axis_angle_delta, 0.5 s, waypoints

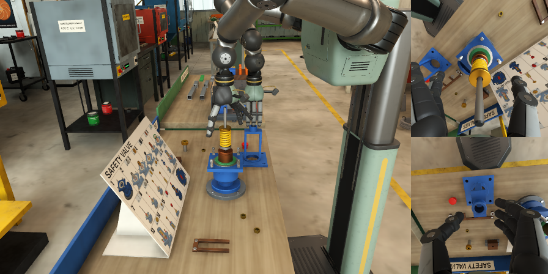R 312 -132 972, 0 0 -100, 17 99 0, 58, tips 0 -39 145, 23 37 147, 0 37 146, -23 37 147. L 454 73 1032, 0 -1 -100, 82 58 -1, 126, tips 0 73 146, 23 -102 129, 0 -74 147, -23 -103 129. Base. Camera 586 1058 1434, -6 -91 -40, -100 8 -4

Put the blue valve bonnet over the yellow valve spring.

right position: -0.2 0.0 -2.5; rotation: -0.23 0.03 0.97 0.7; gripper: 4.7; thumb: 0.0 0.6 0.0; index: 0.0 -0.6 0.0; middle: 0.0 -0.6 0.0; ring: 0.0 -0.6 0.0
left position: -0.3 1.6 0.9; rotation: 0.08 0.40 0.91 0.5; gripper: 10.9; thumb: 0.0 -1.0 -0.1; index: 0.0 0.0 0.0; middle: 0.0 1.3 -0.1; ring: 0.0 0.0 0.0
base: 0.0 0.0 0.0
